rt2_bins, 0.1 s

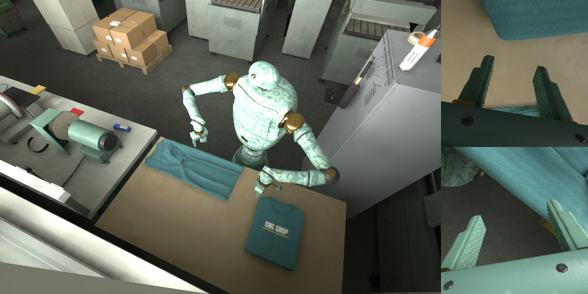R 381 -204 124, 0 -1 -100, 98 -21 0, 70. L 353 325 123, 8 2 -100, 99 14 9, 45. Base. Camera 877 520 1283, -40 -42 -81, -74 67 2

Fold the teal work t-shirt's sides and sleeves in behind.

0 127 138 130 128 128 122 99 131 123 129 128 128 118 150 128 128 128
